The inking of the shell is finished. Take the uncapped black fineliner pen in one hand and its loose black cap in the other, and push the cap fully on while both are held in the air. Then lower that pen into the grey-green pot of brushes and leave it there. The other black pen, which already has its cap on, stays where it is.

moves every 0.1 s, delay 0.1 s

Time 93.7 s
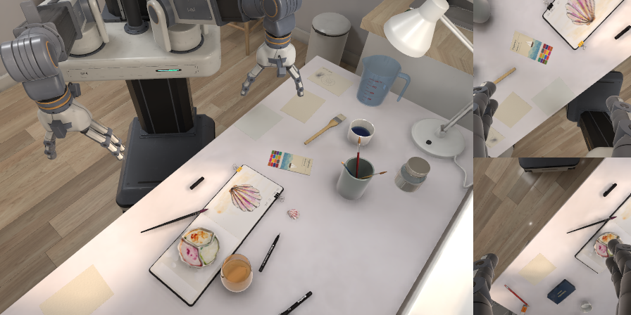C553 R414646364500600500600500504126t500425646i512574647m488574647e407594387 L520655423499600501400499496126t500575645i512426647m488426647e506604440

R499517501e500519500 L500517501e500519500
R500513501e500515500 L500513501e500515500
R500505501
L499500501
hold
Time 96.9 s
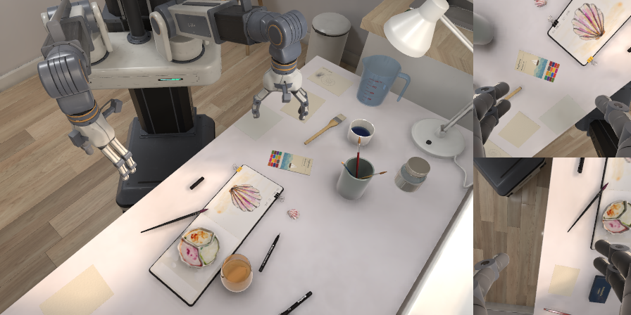C553 R425656367499600500575500434097t500441645i512555646m488555646e417603389 L526664408504600498400504504097t500559646i512445647m488445647e510612428

R522511509500548500500t500506500i500487498m500487498 L511508469498505497500t500494499i500511499m500511499
R522512510499548500500t500507500i500488494m500488494 L510509468497505497500t500493500i500511495m500511495
R522512510499548500500t500508500i500487488m500487488 L510510468497505497500t500492499i500512490m500512490
R521513511500549500500t500509500i500487486m500487486 L509510468497505497500t500491500i500513485m500513485
R521514512500549499500t500509496i500489490m500489490 L508510468498506497500t500491496i500511488m500511488
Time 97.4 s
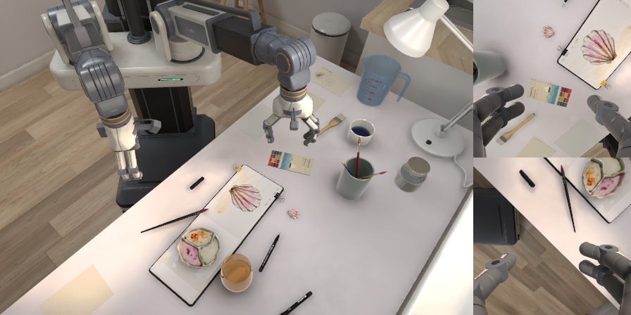C553 R436662371499600500504500400070t500450646i512536638m488536638e425608392 L532669392508600494401508512071t500550645i512462640m488462640e513615417

R520516513500548499500t500509492i500497495m500497495 L507511468498506496500t500491492i500505493m500505493
R520516513500548500500t500510488i500498498m500498498 L507512468497505496500t500491490i500503498m500503498
R520517514500548500500t500512487i500498499m500498499 L506513467497505497500t500488487i500503499m500503499
R520519515500548500500t500511491 L505514467498505497500t500489491
R519520515500548500500t500507501i500495499m500495499 L505516468498505497500t500493499i500505498m500505498
